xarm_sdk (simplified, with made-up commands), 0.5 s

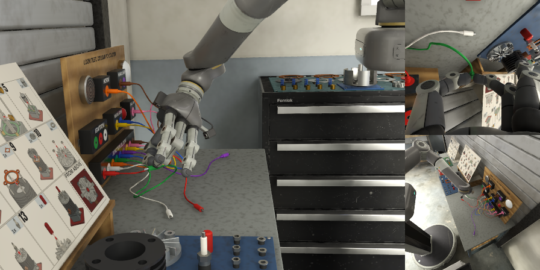R 590 251 114, 27 64 -72, -68 65 33, 3, tips 0 -15 159, 30 100 175, 0 11 161, -30 95 177. Base. Camera 275 1131 411, 22 -94 -24, -97 -22 -3
arm.set_servo_cartesian([590.2, 250.6, 114.2, 155.3, 38.0, -149.7])
arm.set_gripper_position(15)
arm.move_thumb(0.0, -15.0, 158.8)
arm.move_index(30.3, 100.1, 174.6)
arm.move_middle(0.0, 11.0, 160.9)
arm.move_ring(-30.3, 94.6, 176.6)
base.move(0.0, 0.0, 0.0)

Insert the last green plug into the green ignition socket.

arm.set_servo_cartesian([673.9, 213.0, 152.0, 154.3, 37.8, -184.8])
arm.set_gripper_position(0)
arm.move_thumb(0.0, 8.0, 141.2)
arm.move_index(30.3, 99.7, 174.8)
arm.move_middle(0.0, -24.6, 130.6)
arm.move_ring(-30.3, 94.2, 176.8)
